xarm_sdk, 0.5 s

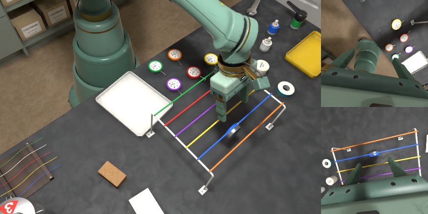R 507 -411 979, 25 -19 -95, -60 -80 0, 75. L 348 -26 1018, -1 1 -100, 1 -100 -1, 110. Camera 368 -803 1569, -6 51 -86, 98 18 4
right.set_servo_cartesian([507.1, -411.0, 978.9, 179.7, -18.4, -37.1])
right.set_gripper_position(580)
left.set_servo_cartesian([347.8, -26.5, 1018.2, -179.7, 0.4, 0.5])
left.set_gripper_position(850)

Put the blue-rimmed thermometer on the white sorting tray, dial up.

right.set_servo_cartesian([514.1, -414.9, 935.6, 180.3, -18.4, -38.0])
left.set_servo_cartesian([347.5, -26.6, 1018.0, -179.7, 0.4, 0.5])
